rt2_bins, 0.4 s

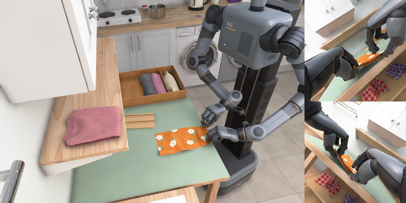R 346 100 847, 63 3 -77, 77 2 64, 17, tips 17 30 124, 25 63 125, 6 64 125, -13 40 66. L 396 186 845, 51 -38 -77, -64 43 -64, 0, tips 17 -41 122, 24 -57 124, 6 -56 123, -14 -43 56. Base. Camera 956 689 1699, -34 -69 -64, -88 47 -5

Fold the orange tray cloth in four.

0 120 124 132 127 136 128 205 128 128 128 128 129 128 128 129 128 128 128 128 128 128 128 128 128 128 255 128 128 128 128 128 128 128 128 128 128 128 128 128 128 128
